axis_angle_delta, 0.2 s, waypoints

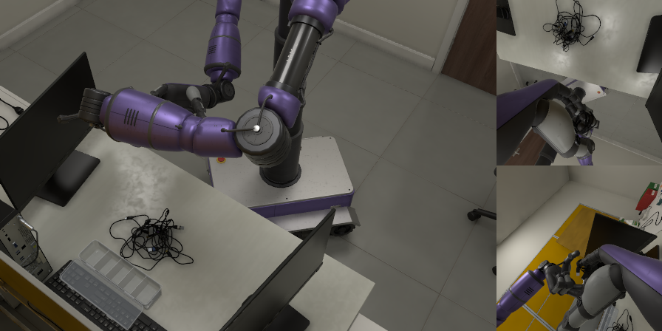R 480 288 1048, 17 93 34, 95 -24 18, 168, tips 26 -19 216, 41 185 217, 11 183 220, -17 71 115, -37 68 105. L 580 283 1077, -16 -93 -34, 44 -37 82, 100, tips 26 -19 217, 42 -145 219, 11 -145 219, -17 -70 116, -37 -69 104. Camera 471 1529 2286, -12 -62 -78, -98 17 2

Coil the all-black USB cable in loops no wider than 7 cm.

right position: -0.2 -0.4 0.9; rotation: 0.23 0.90 0.38 6.6; thumb: 0.0 0.0 0.0; index: 0.2 0.9 -0.4; middle: -0.1 0.0 0.0; ring: 0.0 -0.1 0.0; little: 0.0 0.0 -0.1
left position: 0.0 0.1 -0.2; rotation: 0.23 -0.89 -0.39 2.6; gripper: 10.0; thumb: 0.0 0.0 0.0; index: 0.0 0.0 0.0; middle: 0.0 0.0 0.0; ring: 0.0 0.0 -0.1; little: 0.0 0.1 -0.1
